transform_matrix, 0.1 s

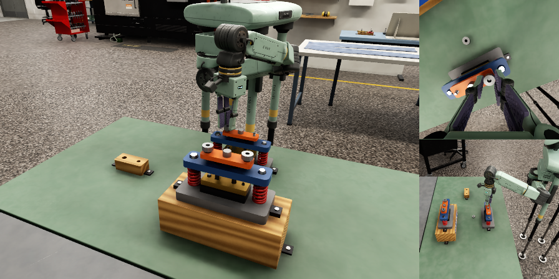R 569 338 137, 0 0 -100, -18 -98 0, 22. Base. Camera 1247 817 505, -69 -56 -46, -63 77 1
matrix: 0.984 -0.181 0.001 0.569 -0.181 -0.984 0.004 0.338 0.000 -0.004 -1.000 0.137; gripper: 0.022
base: 0.000 0.000 0.000

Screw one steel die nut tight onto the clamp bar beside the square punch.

matrix: 0.763 -0.647 0.003 0.570 -0.647 -0.763 0.003 0.337 0.000 -0.004 -1.000 0.137; gripper: 0.013
